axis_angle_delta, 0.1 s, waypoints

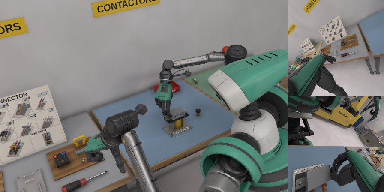R 521 -95 120, 2 0 -100, -34 94 -1, 19, tips 15 30 124, 23 63 125, 6 63 125, -10 43 56, -22 41 51. L 391 444 301, 0 0 -100, -100 0 0, 96, tips 15 12 123, 23 -106 124, 6 -106 125, -10 -40 66, -21 -39 60. Base. Camera -110 856 896, 54 -67 -51, -81 -58 -9

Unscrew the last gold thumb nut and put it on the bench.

right position: -0.2 0.3 0.0; rotation: -0.01 0.02 1.00 30.0; gripper: 0.4; thumb: 0.1 1.4 -0.4; index: -0.1 -0.5 -0.1; middle: 0.0 -0.6 -0.2; ring: 0.0 0.1 0.0; little: 0.1 -0.1 0.1
left position: -0.1 0.1 0.0; rotation: -0.91 -0.39 -0.13 0.1; thumb: 0.0 0.0 0.0; index: 0.0 0.0 0.0; ring: 0.0 0.0 0.1; little: 0.1 0.0 0.0
base: 0.0 0.0 0.0
